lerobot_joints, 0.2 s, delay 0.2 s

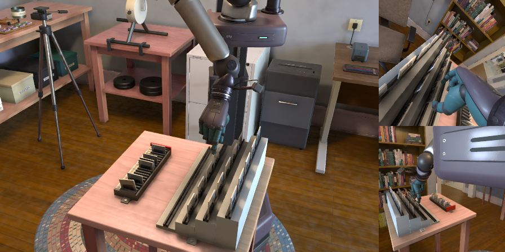R joints 48 73 41 117 31 -48 -57, 493 -75 117, 0 0 -100, 94 -33 0, 34, tips 15 13 124, 15 80 125, 6 43 74, -10 40 66, -21 39 60. Torso joints 877. Base. Camera 1408 -150 720, -86 -1 -51, -2 100 2
{"j1.pos": 48.3, "j2.pos": 73.3, "j3.pos": 40.9, "j4.pos": 116.8, "j5.pos": 30.6, "j6.pos": -48.2, "j7.pos": -57.0, "grip.pos": 36, "thumb_x.pos": 15.3, "thumb_y.pos": 12.8, "thumb_z.pos": 124.4, "index_x.pos": 14.8, "index_y.pos": 80.5, "index_z.pos": 125.4, "middle_x.pos": 6.3, "middle_y.pos": 43.3, "middle_z.pos": 73.9, "ring_x.pos": -9.8, "ring_y.pos": 40.2, "ring_z.pos": 66.0, "little_x.pos": -21.5, "little_y.pos": 38.8, "little_z.pos": 59.5, "t1.pos": 877.3, "forward.pos": 0.0, "left.pos": 0.0, "turn_left.pos": 0.0}

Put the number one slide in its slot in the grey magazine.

{"j1.pos": 48.0, "j2.pos": 75.5, "j3.pos": 40.0, "j4.pos": 115.6, "j5.pos": 28.8, "j6.pos": -48.7, "j7.pos": -56.3, "grip.pos": 36, "thumb_x.pos": 15.4, "thumb_y.pos": 13.2, "thumb_z.pos": 124.3, "index_x.pos": 14.8, "index_y.pos": 80.7, "index_z.pos": 125.4, "middle_x.pos": 6.3, "middle_y.pos": 44.0, "middle_z.pos": 73.7, "ring_x.pos": -9.9, "ring_y.pos": 40.3, "ring_z.pos": 65.4, "little_x.pos": -21.4, "little_y.pos": 38.8, "little_z.pos": 59.9, "t1.pos": 877.3, "forward.pos": 0.0, "left.pos": 0.0, "turn_left.pos": 0.0}
